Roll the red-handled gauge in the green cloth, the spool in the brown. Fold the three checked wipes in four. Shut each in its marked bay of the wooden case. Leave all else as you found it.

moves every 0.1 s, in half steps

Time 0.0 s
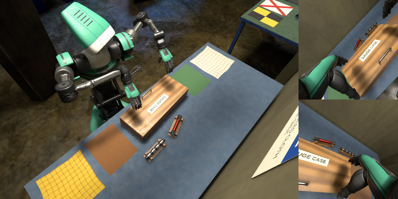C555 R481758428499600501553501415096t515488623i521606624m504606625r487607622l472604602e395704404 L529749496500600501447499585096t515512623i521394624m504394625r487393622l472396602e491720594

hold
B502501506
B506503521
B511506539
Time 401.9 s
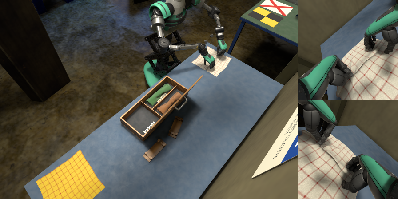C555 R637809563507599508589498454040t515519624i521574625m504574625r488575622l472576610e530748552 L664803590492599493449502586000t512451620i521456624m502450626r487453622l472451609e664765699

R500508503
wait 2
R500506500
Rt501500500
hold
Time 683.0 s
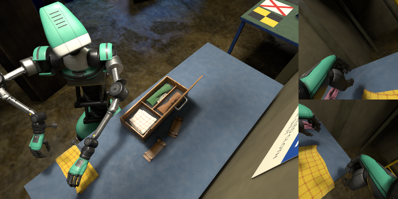C555 R353781349511598484477487404022t516528624i521565626m504566625r487566622l473568609e283718426 L403781309478581445530559575022t515472624i521435625m504435626r488434622l473432610e459730424

R500498500498500501500t499497500i500503500m500503500r500503500l500503500 L501496502t500503500i500497500m500497500r500497500l500497500
R503498503497498500500t499492500i500508500m500508500r500508500l500509500 L502500509t500508500i500492500m500491500r500492500l500492500
R506498508494494499500t500487500i500514500m500513500r500513500l500514500 L504498517498500501500t500513500i500486500m500486500r500488500l500487500
R513498516487490500500t500486500i500514500m500513500r500512500 L504498533497500503500t500514500i500486500m500486500r500488500l500487500
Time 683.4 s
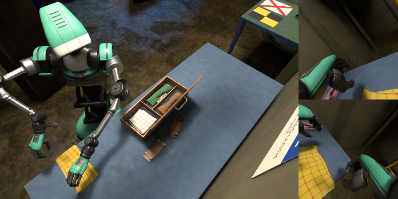C555 R353781349511598482478485404036t515521624i521573626m504573625r487573622l472576609e283718426 L403780311478581445530559575037t515479624i521427625m504427626r488427622l473424610e461730425

R518498522483486501500i500509500m500509500r500509499l500507500 L506498549494500502500r500490500
R523496528479482499500t500495500l500504500 L509498565493500503500
R525494531476480499500 L512496572491500505500
R526494533473478499500 L512496575491502505500
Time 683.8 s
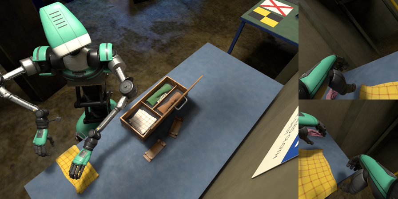C555 R358780354514594469490471405055t515512624i521582626m504582625r487582621l472584609e279720429 L405779323477577441528564572055t515488624i521418625m504418626r488418622l473416610e474732431

R528496531473478499500e481512515 L511496574490502503500
R528498531473478499500e484510513 L509496575490502503500
R528496531473478499500e484514513 L509496575491500505500
R526498533474478500500 L510498576491500505500
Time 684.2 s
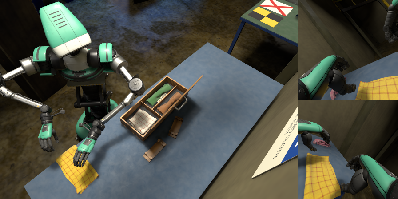C555 R364779360521587455504453412055t515512624i521582626m504582625r487582621l472584609e276723432 L407778338475572435527569567055t515488624i521418625m504418626r488417622l473416610e486736439

R525494531474478500500 L509496575491502505500
R525496531473478499500 L510500576493502503500
R528496531475478497500 L511498574491502505500e536512545
R527498530475478497500 L511498574491502505500e534508545
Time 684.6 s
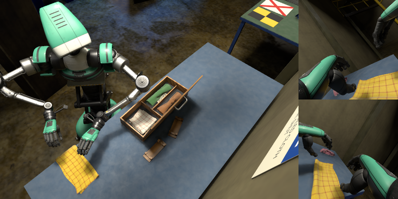C555 R369777366529577443517437424055t515512624i521582626m504582625r487582621l472584609e274728434 L409777354473567431525575562055t515488624i521418625m504418626r488417622l473416610e495740449

R527496530474478500500 L509498575491502505500e532508546
R525498531474478500500 L510500576493500503500e531510547
R525496531473478499500 L511498574493500503500e528510547
R523498528476480499500 L508498568493500503500e524508542
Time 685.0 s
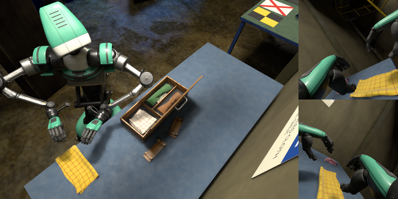C555 R375776372538566435527425440055t515512624i521582626m504582625r487582621l472584609e273731435 L411776369471561427523579557055t515488624i521418625m504418626r488417622l473416610e501741459

R520498522480482498500 L507498559493502503500e520504538
R515498516486488499500 L506502542494502502500
R510498510492492499500 L504502525
L502502512
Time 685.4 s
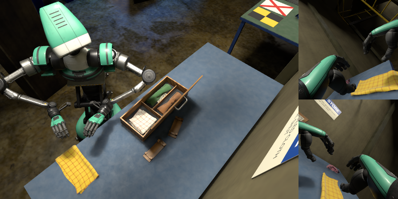C555 R379776375545558432532419451055t515512624i521582626m504582625r487582621l472584609e273734435 L412775378469558424522582553055t515488624i521418625m504418626r488417622l473416610e504742465

R500498500497498500500
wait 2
R500500500
hold
L500500500
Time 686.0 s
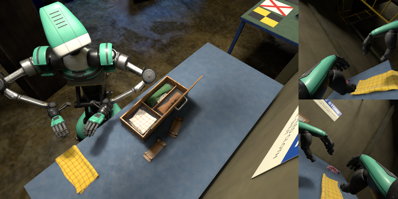C555 R379776375546557432532418453055t515512624i521582626m504582625r487582621l472584609e273734435 L412775378469558424522582553055t515488624i521418625m504418626r488417622l473416610e504742465

L500502500
hold
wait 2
B500499501
B499495504
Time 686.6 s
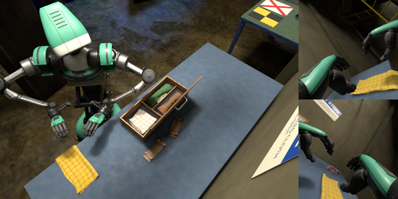C555 R379776375546557432532418453055t515512624i521582626m504582625r487582621l472584609e273734435 L412776378469558424522582553055t515488624i521418625m504418626r488417622l473416610e504742465

B499489509
B498482514
B497475519
B496469523
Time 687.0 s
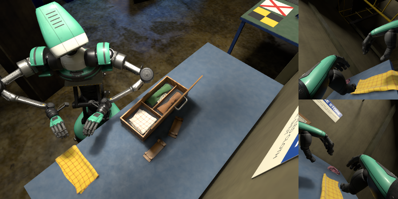C555 R377776375548557434534418454055t515512624i521582626m504582625r487582621l472584609e269734431 L410776380472558423520582554055t515488624i521418625m504418626r488417622l473416610e498742470

B496464527
B496459531
B496454535
B496450539
